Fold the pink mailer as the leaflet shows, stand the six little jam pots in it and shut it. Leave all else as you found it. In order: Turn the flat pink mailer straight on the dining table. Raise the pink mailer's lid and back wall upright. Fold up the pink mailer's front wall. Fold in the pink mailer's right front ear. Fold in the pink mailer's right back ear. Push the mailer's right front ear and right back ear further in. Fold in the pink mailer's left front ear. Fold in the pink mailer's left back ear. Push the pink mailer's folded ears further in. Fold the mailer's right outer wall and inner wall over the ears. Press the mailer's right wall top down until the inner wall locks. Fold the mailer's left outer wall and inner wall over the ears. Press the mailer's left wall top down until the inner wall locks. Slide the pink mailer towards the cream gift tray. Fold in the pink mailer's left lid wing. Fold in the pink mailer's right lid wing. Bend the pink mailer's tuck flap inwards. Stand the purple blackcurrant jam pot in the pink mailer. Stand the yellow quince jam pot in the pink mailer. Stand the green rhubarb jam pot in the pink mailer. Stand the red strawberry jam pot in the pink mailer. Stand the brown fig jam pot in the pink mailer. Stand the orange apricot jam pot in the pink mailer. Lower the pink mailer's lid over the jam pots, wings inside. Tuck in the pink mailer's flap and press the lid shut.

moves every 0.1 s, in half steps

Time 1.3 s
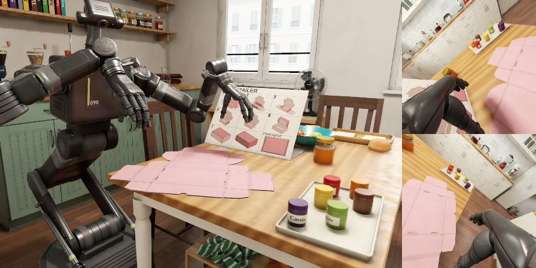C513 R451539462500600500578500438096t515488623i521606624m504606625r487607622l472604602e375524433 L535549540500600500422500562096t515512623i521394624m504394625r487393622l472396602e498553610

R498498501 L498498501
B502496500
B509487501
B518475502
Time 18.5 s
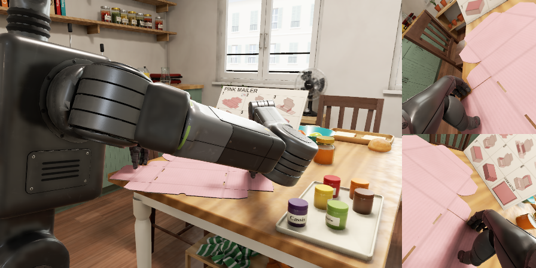C513 R544583476497599485519516597063t515509624i521589625m504585625r488585622l473587609e541540383 L448584495497599484481484403060t515490625i520414625m504415625r488415622l473413609e367546490

R480506434496518501500 L498502493498518501500
R480508432496518501500i500494500m500499500 L495502494498520501500
R480508432496518501500 L498504493498520499500i501502501
R480508432496518501500i500495500 L498504493498520499500i502503501
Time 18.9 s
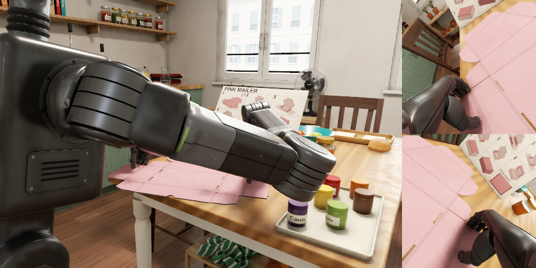C513 R540583464496599485530515594061t515509624i521586625m504585625r488585622l473587609e544542372 L447583495495599485470484406060t515490625i520414626m504415625r488415622l473413609e365545490

R479506431496518501500i500495500 L500504494498518501500
R478506433496518501500e513500450 L500504492498518501500i502503500
R475506434495518503500 L500504492498520501500i501503500
R475506434495518503500 L501504490498520501500
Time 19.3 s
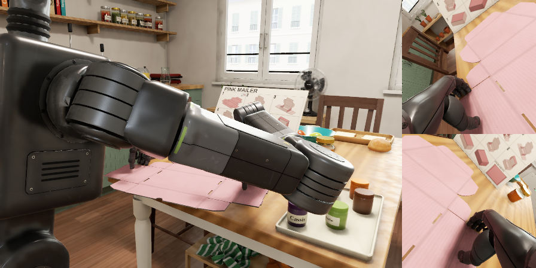C513 R536583453493599486541516590060t515509624i522584625m504584625r488585622l473587609e547543362 L447584494493599486459484410060t515490625i522416626m504415625r488415622l473413609e362544489

R474506434496518501500i499496501 L501502490498520501500
R474506434496518501500 L503504488498520501500
R474506434496518501500 L503504488498520501500
R471506435495518503500 L505504489498518501500i500501500e498492501
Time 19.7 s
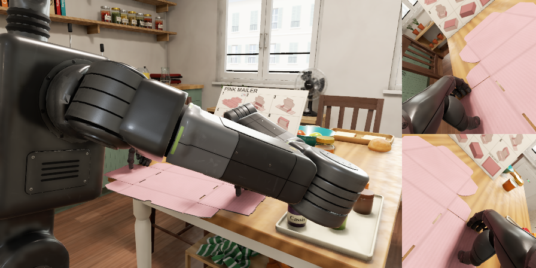C513 R531583441492599487552515584060t515509624i521584626m504584625r488585622l473587609e547543353 L448584493492599486448484416059t515490625i521417626m504415625r488415622l473413609e361544489

R470506437496518501500 L505502489498518501500
R471506442496516501500 L505502489498518501500
R478506454496512501500i500497499 L503502490499514502500
Li500499500
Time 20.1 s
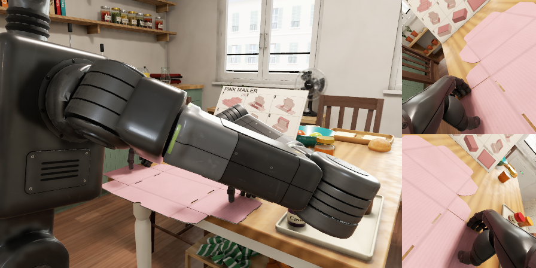C513 R527583432491599487559516579060t515509624i521583625m504584625r488585622l473587609e547543346 L449584492490599487440484421059t515490625i521417625m504416625r488415622l473413609e361542490

R495506488
Ri500499500
hold
R499502496 L499498498t500504500i501495500m500497500r500498500l500497500
R503482497i500500501 L500480500498502501500t500509500i501489500m500491500r500492500l500493498
R507460506499502502500m500500501 L501458498498504499500i501488500m500490500r500493500
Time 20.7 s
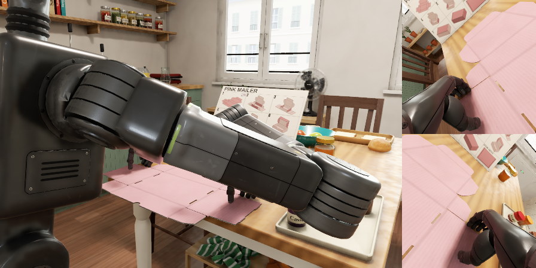C513 R527583432490599486559517579059t515509624i521583625m504584625r488585622l473587609e547543346 L449583492489599487440483422067t514494625i521412626m504412625r488412622l472408608e361542490

R512450537505502497500i500501500 L508450479502516494500i500494500m500495500
R511458568510500493500 L513460456503528490500i499500500
R514470596514500487500e496500576 L518476439503536488500m500501500
R515476606517500486500i500501500m500500499 L520484437504536487500i500502500
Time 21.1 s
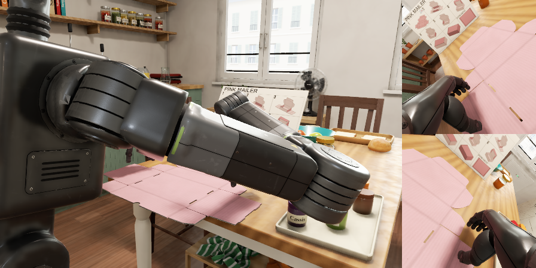C513 R530575443494599492560510579060t515509624i521584625m504585626r488585622l473587609e548542356 L451575485493599489428487432078t514499625i521407626m504407625r488408622l473409609e361540490

R515480613519500487500 L521486435506538485500i500501500
R515480613519500487500 L520486433506538485500
R515482613519500485500 L518486432504538487500
R515480613519500485500 L520488433504538487500
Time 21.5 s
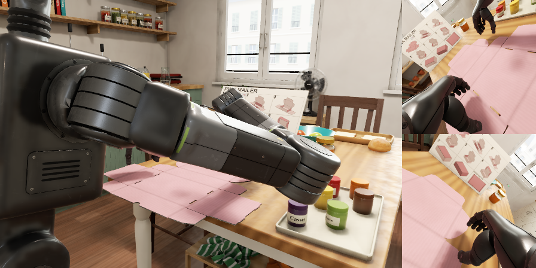C513 R533572466503600503561496579060t515509624i521584626m504585625r488585622l473587609e544542372 L455573473500600494412497452077t514499625i521407625m504407625r488407622l473409609e361542490

R515482613519500485500e472494575 L521488435504538487500e506502500
R517480613519500487500e470490575 L521488435504538487500
R521484613519500487500e466488573 L519486435504538487500
R523490613516500488500e461490576 L520488433504538487500
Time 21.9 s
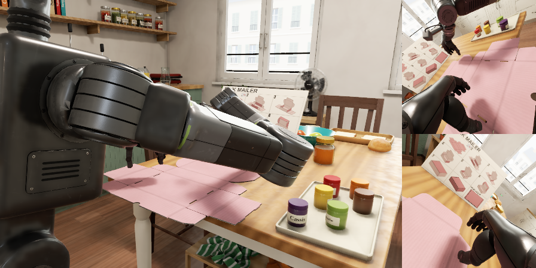C513 R537568488511598514560482578060t515509624i521584626m504585625r488585622l473587609e538541387 L460571461507600496403506476077t514499625i521408625m504407625r488407622l473409609e363543490

R530498611e454484578 L520486433504538487500
R534506604507500496500e448482578 L521488435504538487500
R533506585 L521486435505538485500
R526506560 L519492437504538487500
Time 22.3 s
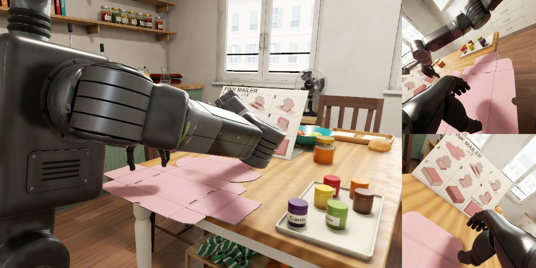C513 R543569509514597518559477577060t515509624i521584626m504585625r488585622l473587609e529537402 L464569449516599497401516501077t514499625i521408626m504407625r488407622l473409609e367545490

R516502532 L517508441504534487500
L515526450503528488500
R502498501 L510542467502518494500
L505544485
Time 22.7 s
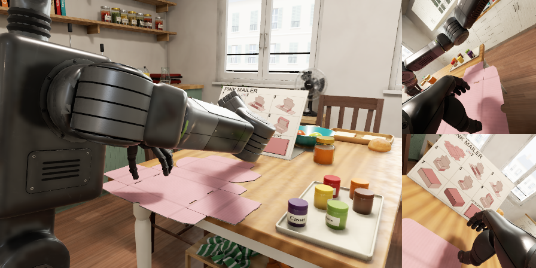C513 R545569513515597519559476577060t515509624i521584626m504585625r488585622l473587609e526536405 L467573439522597495405522521077t514499625i521408626m504407625r488407622l473409609e370549488

L501532496
hold
hold
hold
Rt501500500i500501500
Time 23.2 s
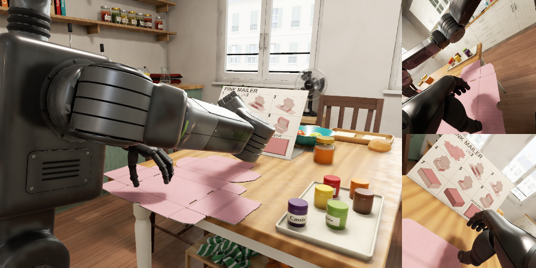C513 R545570513515597519559476577060t515509624i521584626m504585625r488585622l473587609e526536405 L467577439522598495405522522077t514499625i521408626m504407625r488407622l473409609e369551487

Rt516509501i501510499m500504501r500501500
Rt542529494i502531493m500521502r499510500l499503499
Rt553552478i504543484m500543495r498531496l495513495
Rt536567461i504541478m500551485r496548484l492522489
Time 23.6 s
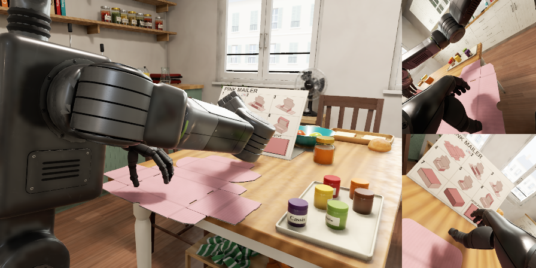C513 R545570513515597519559476577058t567548612i524623615m504619624r486608620l469596606e526536405 L467577439522598495405522521077t514499625i521408626m504407625r488407622l473409609e369551487

Rt495569455i503526481m500538481r496540481l490527482
Rt483544470i502514487m500519487r498520487l493522482
Rt488516490i501503497m501511490r499510491l497508492
Rt496502500i500492506m501503498l499503497
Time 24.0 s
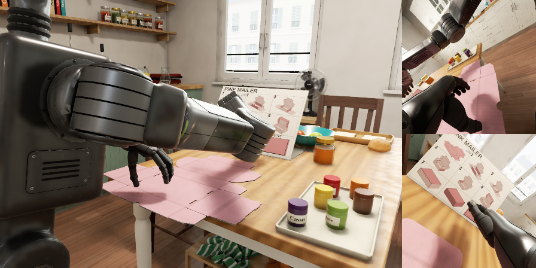C513 R545570513515597519559476577028t560602575i527641600m504650606r483641602l461620589e526536405 L467577439522598495405522521077t514499625i521408626m504407625r488407622l473409609e369551487

Rt502498502i498470515m500483510r500493505l500497503
Rt501497503i497452508m500455514r502468514l502483509
Rt504495503i497455499m500445503r503450508l506463509
Ri499472491m500458494r503452497l506457499
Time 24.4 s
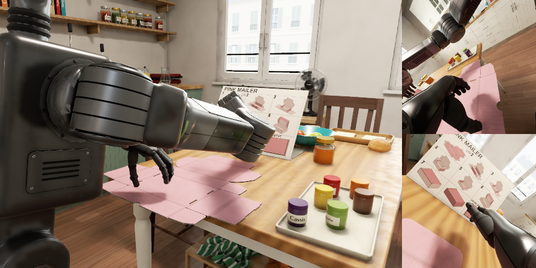C513 R545570513515597519559476577000t562598578i523587609m505596616r486598613l466590599e526536405 L467577439522598495405522521077t514499625i521408626m504407625r488407622l473409609e369551487

Rt504497501r502473493
Rt502498501m500493497r501490497l501488496
Rr500496498l501495497
R501502498 L499500498
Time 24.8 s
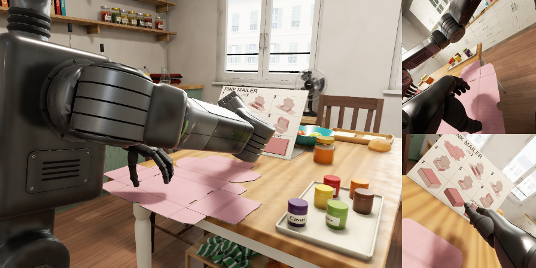C513 R545570513515597519559476577000t564596579i523581605m504584611r487579607l468569592e526536405 L467577439522598495405522521077t514499625i521408626m504407625r488407622l473409609e369551487

R501518498 L499510498
R500536500 L499520498
R500550500 L501526498
R499552502 L501526498
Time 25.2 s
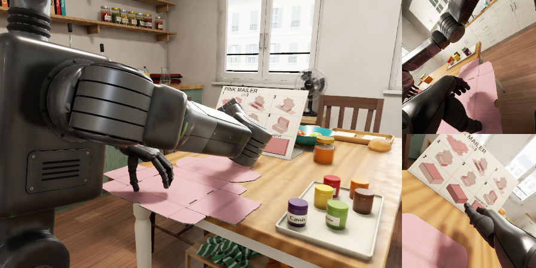C513 R545577513515597519559476577000t564596580i523581605m504584611r487578606l469568591e525538405 L467581439522598495405522521077t514499625i521408626m504407625r488407622l473409609e368553486

R500550500 L501526498
R499542502500498500500 L499524498
R500526500 L499516498t501499500
hold
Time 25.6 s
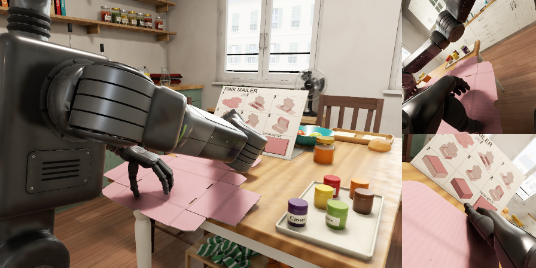C513 R545584514515597519558476578000t564596580i523581605m504584611r487578606l469568591e522542406 L467584439521598495405522521077t514499625i521408626m504407625r488407622l473409609e366555485

hold
hold
R489498482 Lt502500499
R479498467e525512470
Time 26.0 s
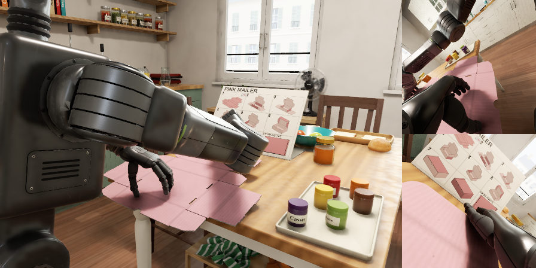C513 R544585512515597519558476578000t564596580i523581605m504584611r487578606l469568591e523542405 L467585439521598495405522522077t514499624i521408626m504407625r488407622l473409609e366555485

R471498456
R474494461
R479492471 Lt502500501
R487490481 L501496498
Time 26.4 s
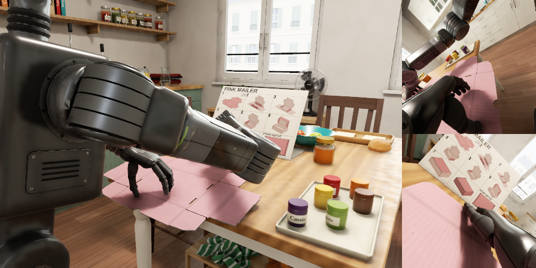C513 R539584506515597519558476577000t564596579i523581605m504584611r487578606l469568591e528545399 L467584439521598495405522522077t515499624i521408626m504407625r488407622l473409609e367555485

R495490490 L500476500
L499452502501498498500
L491438516500490500500t499499500
L480442532499480504500t499500500
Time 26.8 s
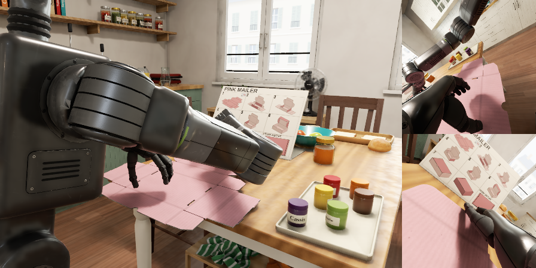C513 R539583505515597519558476578000t564596580i523581605m504584611r487578606l469568591e529545398 L466576441521598496404522518076t516499624i521408626m504407625r488407622l473409609e367552487

L468464553498470508500
L458484565497464510500t499500500
L453496574497460510500e440466497
L455498576499458510500
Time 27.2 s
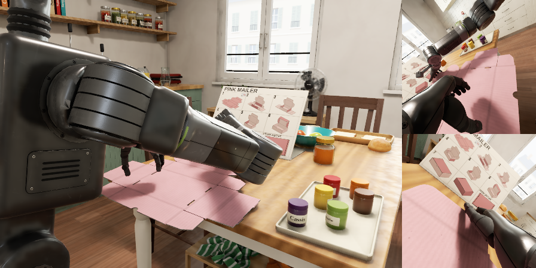C513 R539583505515597519558476578000t564596580i523581605m504584611r487578606l469568591e529545398 L458573454516599498401516494077t515499624i521408626m504407625r488407622l473409609e358546487

L457498577499458510500
L457498575499460510500
L455500576497458512500
L455500576497458512500
